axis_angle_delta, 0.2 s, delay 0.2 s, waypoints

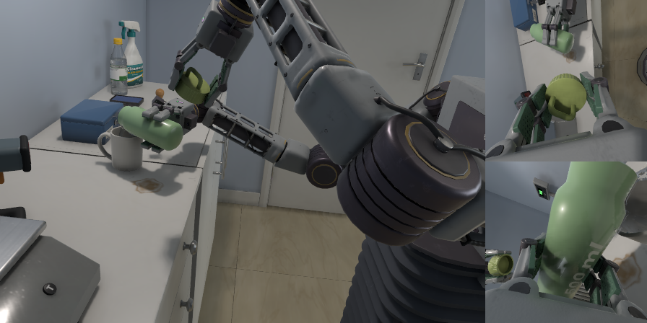R 756 -152 131, 31 95 -1, 6 -3 -100, 66. L 648 -11 288, 43 -18 -88, -90 -19 -40, 60. Camera 545 710 481, 0 -91 -42, -99 -5 10

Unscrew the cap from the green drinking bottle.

right position: 0.1 0.0 0.2; rotation: 0.55 0.84 0.00 1.1; gripper: 5.3
left position: 0.0 0.0 0.0; rotation: -0.07 0.77 0.63 0.6; gripper: 4.8
